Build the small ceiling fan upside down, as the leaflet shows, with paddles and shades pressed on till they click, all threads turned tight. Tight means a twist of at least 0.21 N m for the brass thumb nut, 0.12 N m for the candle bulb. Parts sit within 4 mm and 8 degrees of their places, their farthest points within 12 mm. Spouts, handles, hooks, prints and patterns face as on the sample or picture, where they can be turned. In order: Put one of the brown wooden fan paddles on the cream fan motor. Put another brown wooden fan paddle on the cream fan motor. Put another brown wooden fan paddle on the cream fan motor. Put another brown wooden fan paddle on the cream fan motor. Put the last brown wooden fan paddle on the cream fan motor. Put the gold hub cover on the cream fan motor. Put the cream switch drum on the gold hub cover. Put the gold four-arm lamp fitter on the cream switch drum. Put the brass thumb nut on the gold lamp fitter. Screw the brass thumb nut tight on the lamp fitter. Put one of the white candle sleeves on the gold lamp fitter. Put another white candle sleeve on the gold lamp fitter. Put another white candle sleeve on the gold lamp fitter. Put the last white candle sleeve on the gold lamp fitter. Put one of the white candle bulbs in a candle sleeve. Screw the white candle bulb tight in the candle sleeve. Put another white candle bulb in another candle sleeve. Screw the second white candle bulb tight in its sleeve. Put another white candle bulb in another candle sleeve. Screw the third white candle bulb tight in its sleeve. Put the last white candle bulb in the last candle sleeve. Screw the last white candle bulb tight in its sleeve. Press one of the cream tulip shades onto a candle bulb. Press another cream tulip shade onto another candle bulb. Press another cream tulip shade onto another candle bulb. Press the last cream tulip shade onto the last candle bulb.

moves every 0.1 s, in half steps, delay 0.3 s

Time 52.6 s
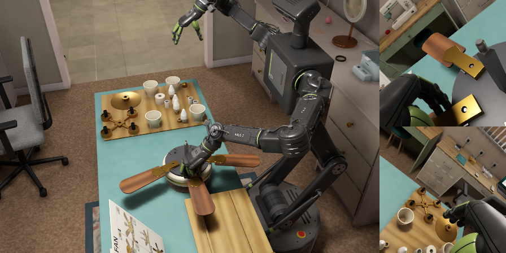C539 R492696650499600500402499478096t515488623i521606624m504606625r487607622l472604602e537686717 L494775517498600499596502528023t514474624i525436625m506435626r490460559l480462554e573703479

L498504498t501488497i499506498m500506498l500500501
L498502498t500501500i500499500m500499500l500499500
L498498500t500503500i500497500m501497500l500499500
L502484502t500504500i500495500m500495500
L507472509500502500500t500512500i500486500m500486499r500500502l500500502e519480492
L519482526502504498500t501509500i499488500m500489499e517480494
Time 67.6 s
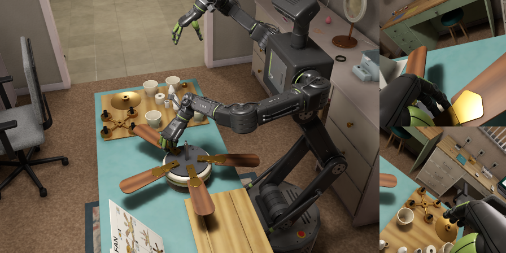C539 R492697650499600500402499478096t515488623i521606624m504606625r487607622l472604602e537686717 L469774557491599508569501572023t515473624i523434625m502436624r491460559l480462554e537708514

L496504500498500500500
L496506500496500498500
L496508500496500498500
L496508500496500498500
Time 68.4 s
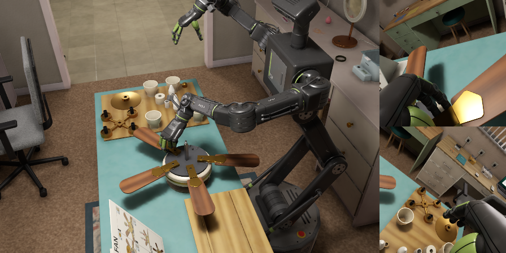C539 R492697650499600500402499478096t515488623i521606624m504606625r487607622l472604602e537686717 L469775557493600504569502572023t515473624i523434625m502436624r491460559l480462554e536708516

Le500488498
L498506500
Ll500501500
hold
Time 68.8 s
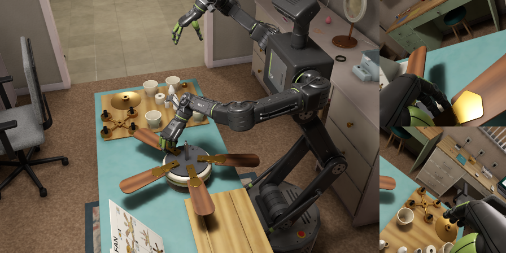C539 R492696650499600500402499478096t515488623i521606624m504606625r487607622l472604602e537686717 L469775557494600501569504572023t515473624i523434625m502436624r491460559l480462554e535709518

L496506500500500500500t502467486i498517494m502516493
Lt500488497i499506499m501506498l500499500
Lt500501500i500499500m500499500
L498504498t500503500i500497500m500497500
L498500498t501504500i500495500m499495500
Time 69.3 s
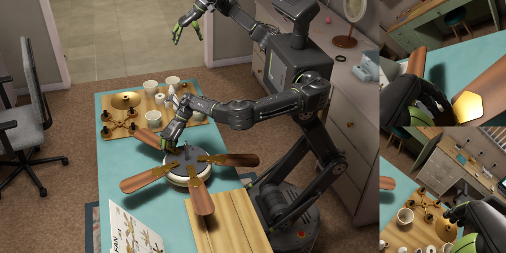C539 R492696650499600500402499478096t515488623i521606624m504606625r487607622l472604602e536686717 L469775557494600501569504572024t515474624i523434625m501436624r491460558l479463554e535708519

L502486498500500498500t501512500i500487500m500486501r500500502l501500502
L510472501500498496500t500510500i500490500m503487501
L529480507501494494500t500506500i501495499m504493500r499499504l500499504
L543498511499490490500t500501500m504499500r499500504
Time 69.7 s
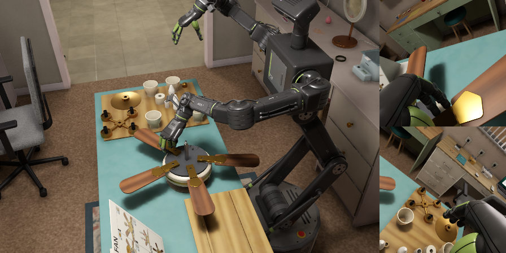C539 R492697650499600500402499478096t515488623i521606624m504606625r487607622l472604602e537686717 L469775557494600501569504572031t515477624i523431626m501432624r491460558l479462554e535708518

L535512510499492492500t500499500r500500504l500500503
L517518506501496494500r500500502l500500502
L506522501500498496500r500500502
L500522498
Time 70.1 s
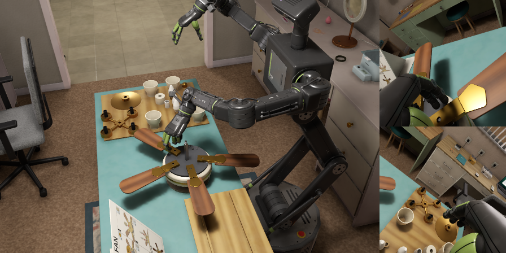C539 R492696650499600500402499478096t515488623i521606624m504606625r487607622l472604602e537686717 L476771559499600500566500575050t515486624i524422625m505421625r490460563l479461558e536706518

L498526498i500500501m501500501e500500500
L498532498
L498538498
L500544498i500498501
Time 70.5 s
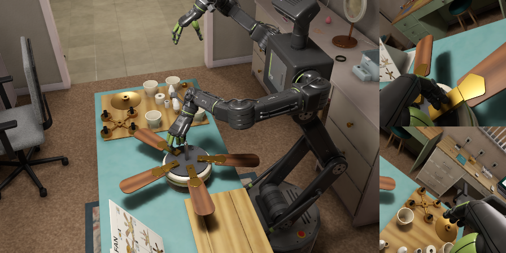C539 R492696650499600500402499478096t515488623i521606624m504606625r487607622l472604602e536686717 L478773560500600500565500576048t515485624i524422625m506422624r490460565l478461560e535707518

Li500497501
hold
Li500496501m501497502
hold
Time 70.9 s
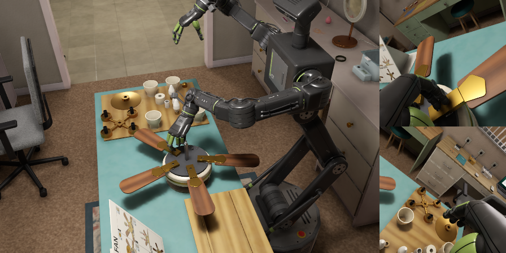C539 R493696650499600500402499478096t515488623i521606624m504606625r487607622l472604602e536686717 L478774560497600499564503576047t515485624i524424625m506423624r490460566l478461560e535707519

L502540500t500501500i500494501m501495502
L502516500i500493501
L500488498i500493502m501495503
L499446494505500494500m501497502e510458479
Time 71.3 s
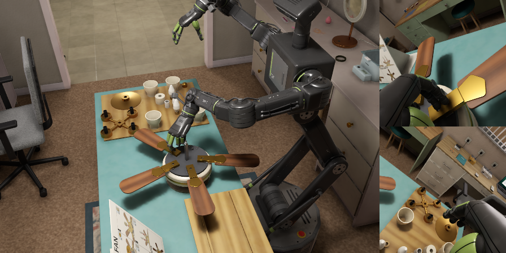C539 R492696650499600500402499478096t515488623i521606624m504606625r487607622l472604602e536686717 L478774560497600498564504576047t515485624i523424625m506423624r490460566l478461560e535707519

L503406488502498498500i500501500m500499500e512436479
L515396476502494498500i500504499m499502498e522432468
L525408457500490498500
L532430433500486498500m500502499
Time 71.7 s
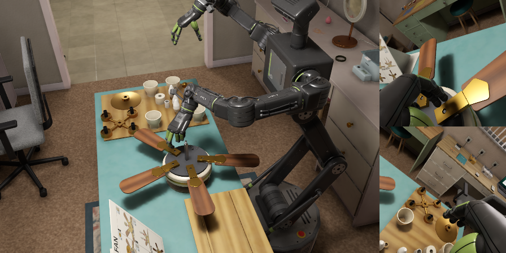C539 R491697650499600500402499478096t515488623i521606624m504606625r487607622l472604602e536686717 L478763559500600500564500577053t515486624i524417626m507418627r490460566l478461560e536700517

L538456414500482498500m500501500
L543482402500478498500
L548500399500478498500e560490428
L549512401498478498500e562494433
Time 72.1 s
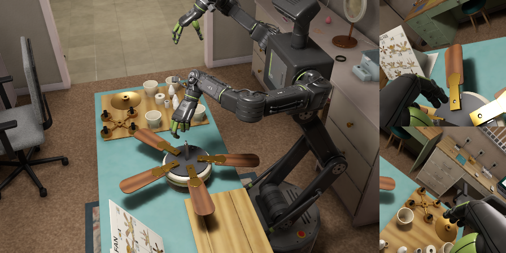C539 R492696650499600499402499478096t515488623i521606624m504606625r487607622l472604602e537686717 L484747549501600500558500582051t515486624i523421625m506420625r490460566l478461560e541692509

L549518403498478498500e566504435
L547526405500480498500e567508441
L547534403500480496500
L547536403498478496500
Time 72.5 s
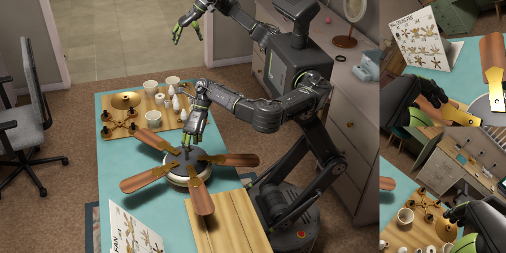C539 R492696650499600500402499478096t515488623i521606624m504606625r487607622l472604602e537686717 L495747527501600500544500590051t515486624i524421625m506421625r490460566l478461560e553691495

L545538406498478498500
L545538406500480498500
L545536406500480498500
L547538407498478498500e578510467
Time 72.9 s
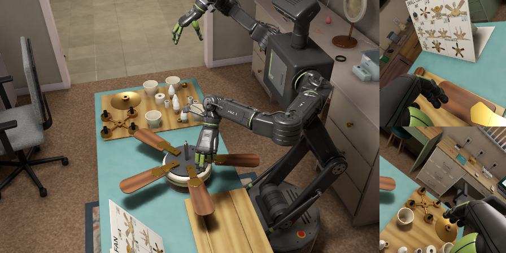C539 R492696650499600500402499478096t515488623i521606624m504606625r487607622l472604602e537686717 L508754504503600500527499596050t515486624i524421625m506421625r490460566l478461560e570696481

L547538407498478498500
L545538406500480498500
L545538406500480498500
L547536407498480500500
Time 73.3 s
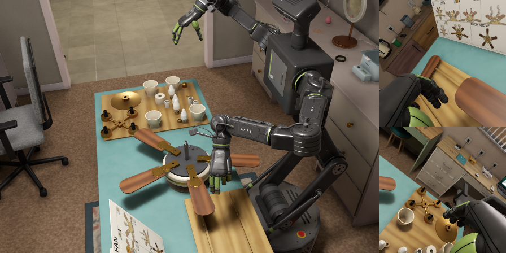C539 R492696650499600500402499478096t515488623i521606624m504606625r487607622l472604602e537686717 L518762483504600500511499599050t515486624i524421625m506421625r490460566l478461560e584700474

L547538405498478500500
L547538405500478498500
L547538407500480498500
L545536406498480498500e547506493
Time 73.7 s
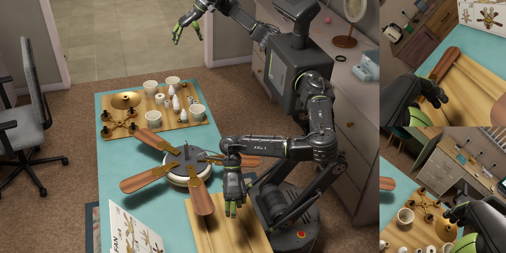C539 R492696650499600500402499478096t515488623i521606624m504606625r487607622l472604602e537686717 L528768466505600501498499600050t515486624i523421625m506421625r490460566l478461560e593703472

L545536406498480498500e539504496
L547538409500480498500e535504496
L547538409500478498500e528506499
L544534410498480500500e520506498
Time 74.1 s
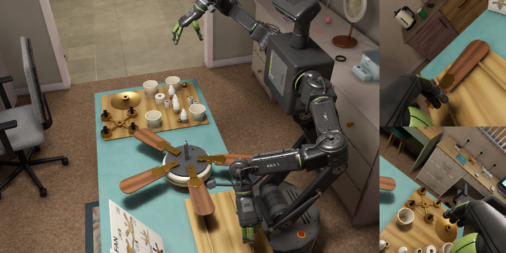C539 R492696650499600500402499478096t515488623i521606624m504606625r487607622l472604602e537686717 L538776445506600502482499598050t515486624i524421625m506421625r490460566l478461560e601706471

L542532416498482500500
L531526435498486500500
L519518458500490500500
L506510479
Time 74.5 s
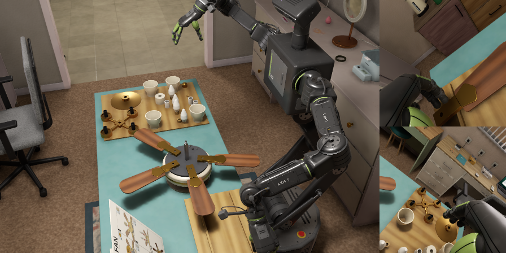C539 R492696649499600500402499478096t515488623i521606624m504606625r487607622l472604602e537686717 L550784423506600503465499594050t515486624i524421625m506421625r490460566l478461560e602708471

hold
L496500500498500498500
hold
hold
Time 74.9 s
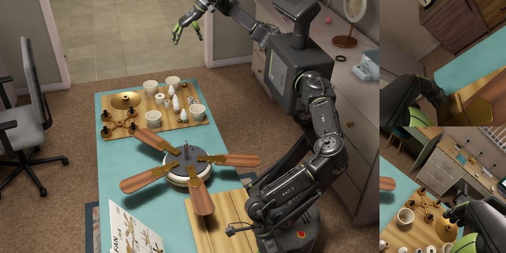C539 R492696649499600500402499478096t515488623i521606624m504606625r487607622l472604602e537686717 L553786417506600504461499592050t515486624i524421625m506421625r490460566l478461560e601709471

hold
hold
L498502502
hold
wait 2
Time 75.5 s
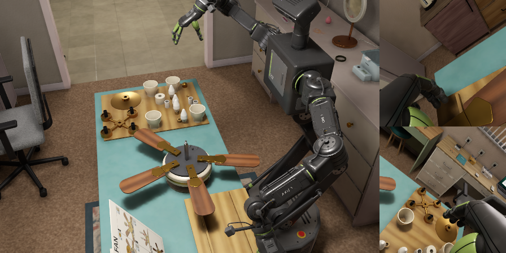C539 R492696649499600500402499478096t515488623i521606624m504606625r487607622l472604602e537686717 L553786417507600503461500592050t515486624i524421625m506421625r490460566l478461560e600709471

L498518500
L498536500500498500500
L496542498
L496540498
L496534500
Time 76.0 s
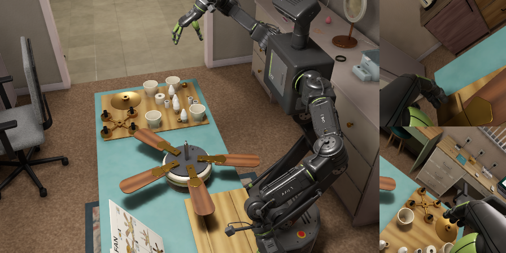C539 R492696650499600500402499478096t515488623i521606624m504606625r487607622l472604602e537686717 L553787417507600503461500592050t515486624i524421625m506421625r490460566l478461560e600709471

L496526500
L498514500
hold
hold
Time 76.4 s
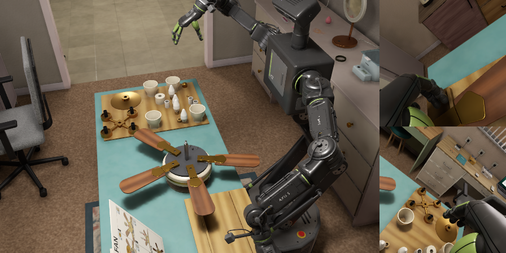C539 R492696649499600500402499478096t515488623i521606624m504606625r487607622l472604602e537686717 L553796417507600503460500592050t515486624i524421625m506421625r490460566l478461560e597712471

hold
Lt500495500i500505500m500505500
hold
Li500505500m500505500
Lt500496500i500505500m500505500
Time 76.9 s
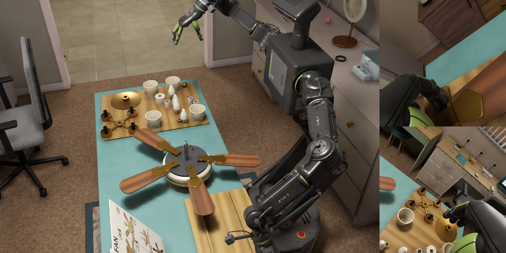C539 R492696649499600500402499478096t515488623i521606624m504606625r487607622l472604602e537686717 L553797417507600503460500592050t515486624i524421625m506421625r490460566l478461560e596712471

Li500505500m500505500
Lt500497500i500505500m500505500
Lt500496500i500505500m500505500
Li500505500m500505500
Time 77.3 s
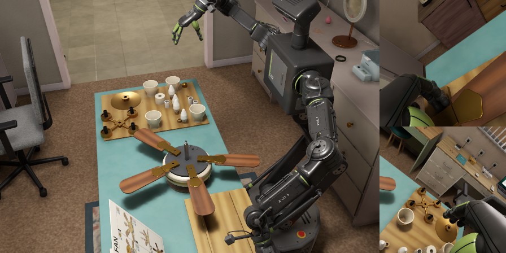C539 R492696650499600500402499478096t515488623i521606624m504606625r487607622l472604602e537686717 L553797417507600503460500592039t515481624i524427626m506427625r490460566l478461560e596712471

Lt500496500i500506500m500505500
Lt499501500i500506500m500505500
Lt501484496i499508497m500507497r500500499l501500499
Lt503467488i498514494m499513493r500500497l501500497
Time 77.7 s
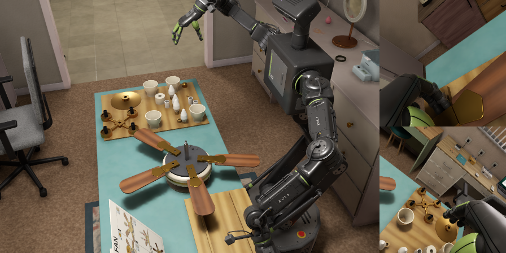C539 R492696649499600500402499478096t515488623i521606624m504606625r487607622l472604602e537686717 L553797417507600503460500592029t516477624i524433626m506433625r490460566l478461560e596712471

Lt505454479i497520491m499518490
Lt505457480r500500497l501500497
L496502500t505457480i497522492m499520491r500500497l501500497
hold
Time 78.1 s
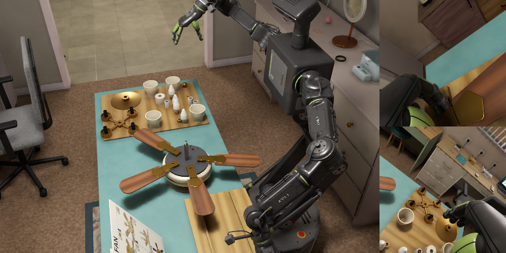C539 R492696649499600500402499478096t515488623i521606624m504606625r487607622l472604602e537686717 L553797417507600503460500592024t515475624i524436625m506436625r490460564l479461558e596712471

Li497522491r500500497l500500498
hold
Lm501520490r500499497l500499498
Ll501501501
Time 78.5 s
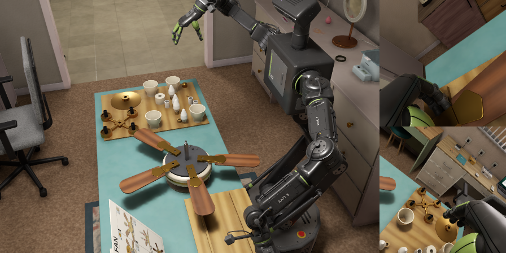C539 R492696649499600500402499478096t515488623i521606624m504606625r487607622l472604602e537686717 L553797417507600503460500592024t515474624i524436625m504436625r490460560l479461555e596712471

hold
hold
Lt506457479
Ll501500500
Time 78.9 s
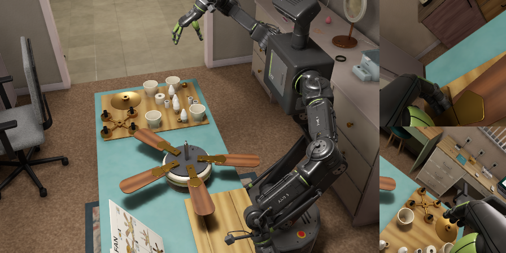C539 R492696649499600500402499478096t515488623i521606624m504606625r487607622l472604602e537686717 L553797417507600503460500592024t515475624i525436625m507436625r490459558l479461554e596712471

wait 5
L498476498
L496448500
L494422503500502500500
L489404511500506502500
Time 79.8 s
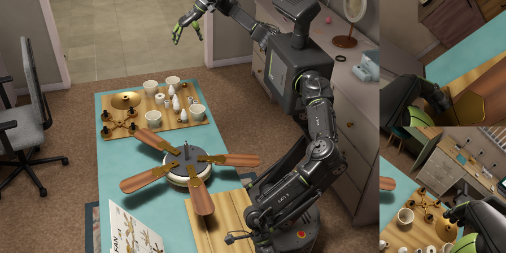C539 R492696649499600500402499478096t515488623i521606624m504606625r487607622l472604602e537686717 L553797417507600503460500592023t515475624i525437625m508436625r490459558l480462554e596712472

L481400522500512502500
L472406533500518500500
L462414548500526500500
L457424560500532500500
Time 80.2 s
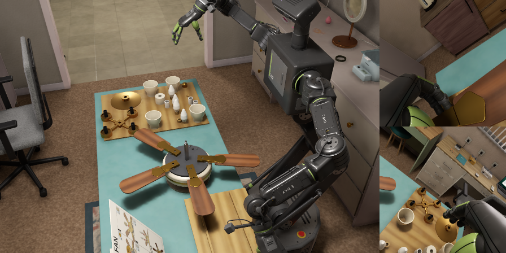C539 R492696649499600500402499478096t515488623i521606624m504606625r487607622l472604602e537686717 L552781418506600503462500593023t515475624i525437625m508436625r490459558l480462554e603708470

L454440567500534502500
L452450571500536502500
Re509500507 L452462573500536502500e522490500
L453470573502536502500
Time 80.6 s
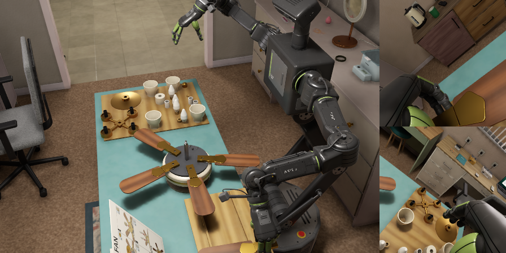C539 R492696649499600500402499478096t515488623i521606624m504606625r487607622l472604602e537686717 L545762428506600502480500598023t515475624i525437625m508436625r490459558l480462554e609705470

L453476575502538502500
L455482575502538500500
L457486578502538500500
L459488578502536502500
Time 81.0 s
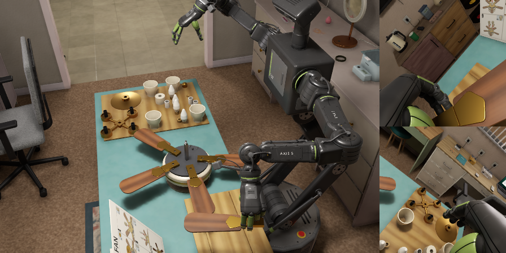C539 R492696649499600500402499478096t515488623i521606624m504606625r487607622l472604602e536686717 L536752444505600500507500600023t515475624i525437625m508436625r490459558l480462554e609703470

L459488578502536502500
L459488578502538502500
L461490578502538502500e500488502
L463488578502536502500e496486502
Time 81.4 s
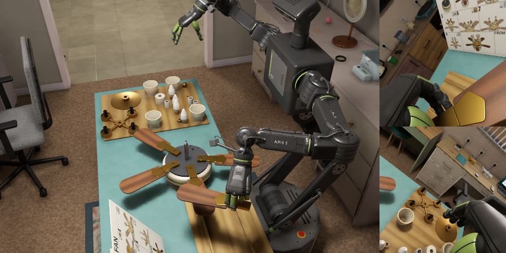C539 R492696650499600500402499478096t515488623i521606624m504606625r487607622l472604602e536686717 L527749461504600499535500594023t515475624i525437625m508436625r490459558l480462554e607702470

L465488581502536502500
L465490581502538502500
L465488581502538502500
L467488583502538500500
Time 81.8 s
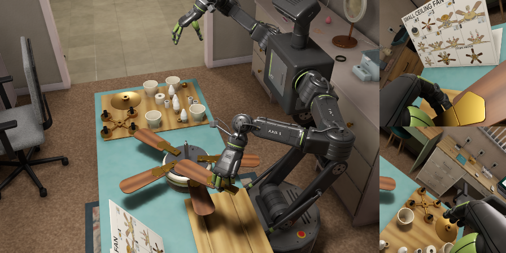C539 R492696650499600500402499478096t515488623i521606624m504606625r487607622l472604602e536686717 L519746478502600499560500580023t515475624i525437625m508436625r490459558l480462554e602699471

L469488583502536500500
L470490583502536500500
L470488583504538500500e477484507
L470488583504538502500e477484507
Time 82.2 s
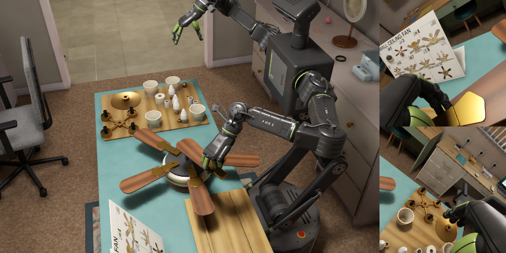C539 R492696650499600500402499478096t515488623i521606624m504606625r487607622l472604602e536686717 L512742498501600499582500557023t515475624i525437625m508436625r490459558l480462554e593697472

L472490585504536502500e471486511
L474494588502536500500e466486512
L474498588502538500500e466484514
L476500588504538500500
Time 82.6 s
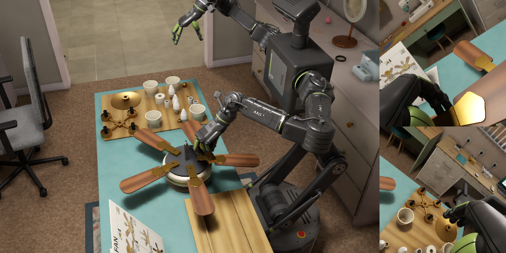C539 R492696650499600500402499478096t515488623i521606624m504606625r487607622l472604602e536686717 L507740514501600500594500535023t515475624i525437625m508436625r490459558l480462554e587694474

L478508586504536500500
L478516588502536500500
L478528588502536500500
L480544586504536500500
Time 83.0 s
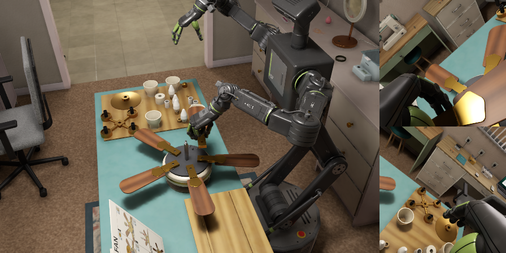C539 R492697650499600500402499478096t515488623i521606624m504606625r487607622l472604602e536686717 L501739536501600501600499504023t515475624i525437625m508436625r490459558l480462554e574691480

L483564577504532500500e459518524
L487580563502526500500
L491592541502518500500
L494592521502510500500
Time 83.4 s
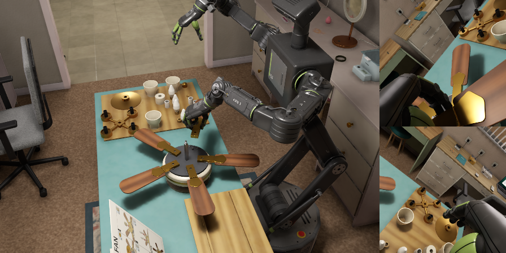C539 R492696650499600500402499478096t515488623i521606624m504606625r487607622l472604602e536686717 L498745554501600502598499480023t515475624i525437625m508436625r490459558l480462554e564694485

L497576508
L498550502
L498526498
hold
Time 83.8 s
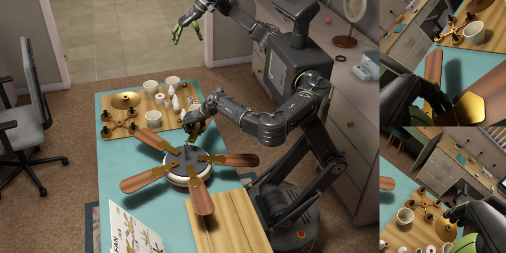C539 R492697650499600500402499478096t515488623i521606624m504606625r487607622l472604602e537686717 L497765564502600503594499466023t515475624i525437625m508436625r490459558l480462554e556704490

hold
hold
hold
hold
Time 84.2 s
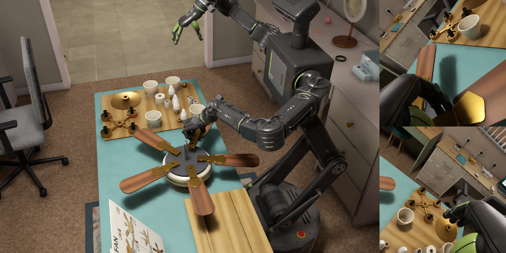C539 R492696650499600500402499478096t515488623i521606624m504606625r487607622l472604602e536686717 L497769564501600503594500466023t515475624i525437625m508436625r490459558l480462554e556706490

hold
L496502496
hold
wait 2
L496510500506500497500
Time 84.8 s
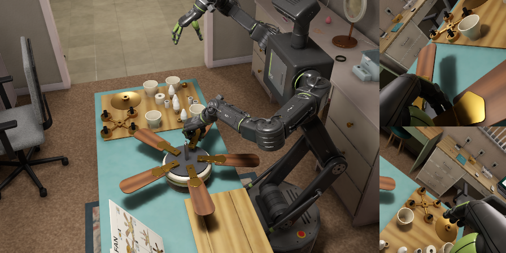C539 R492697650499600500402499478096t515488623i521606624m504606625r487607622l472604602e536686717 L497769564501600503594500466023t515475624i525437625m508436625r490459558l480462554e556706490

L496516500511500495500e509500491
L498516498508500497500
L496514498506500499500
L498516498
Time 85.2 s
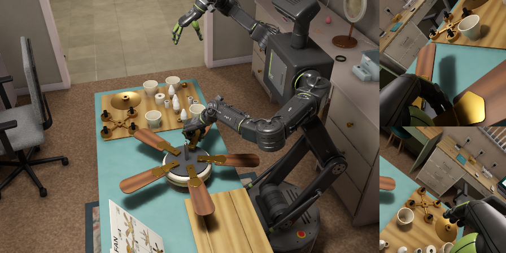C539 R492697650499600500402499478096t515488623i521606624m504606625r487607622l472604602e536686717 L496770564502600506594500466023t515475624i525437625m508436625r490459558l480462554e556706490

L498514498
L496510498
hold
hold
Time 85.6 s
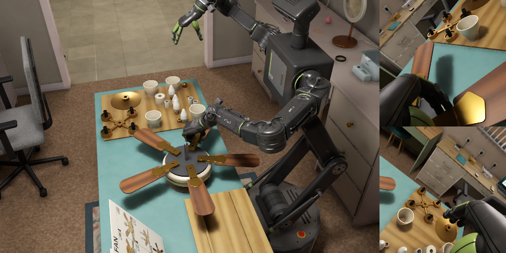C539 R492696650499600500402499478096t515488623i521606624m504606625r487607622l472604602e536686717 L497773564503600509594500466023t515475624i525437625m508436625r490459558l480462554e557708489

hold
hold
hold
L500502500
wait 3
